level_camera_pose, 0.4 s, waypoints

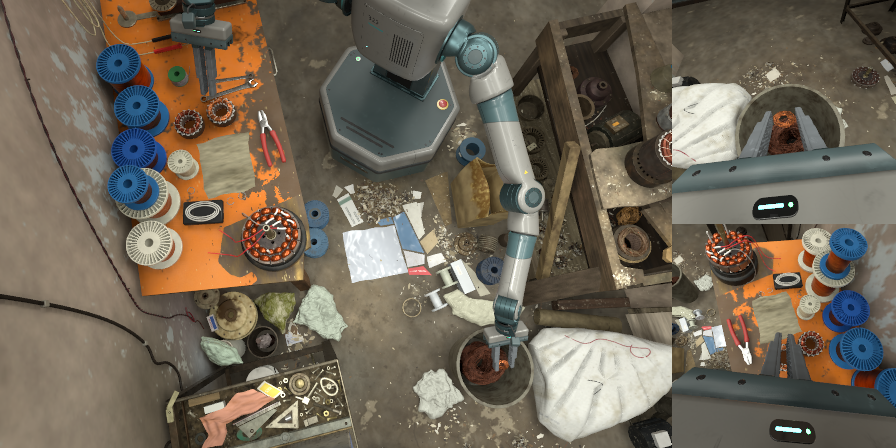R -318 989 570, -10 83 -54, -98 2 20, 10. L 564 1536 -134, 15 68 -72, -98 0 -20, 42. Camera 1897, 0 97 22, 100 0 0
R420747393490583446402502520010 L641884216515568428402500480042

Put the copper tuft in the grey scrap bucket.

R420747393491583445402502520010 L641884216515568428402500480077
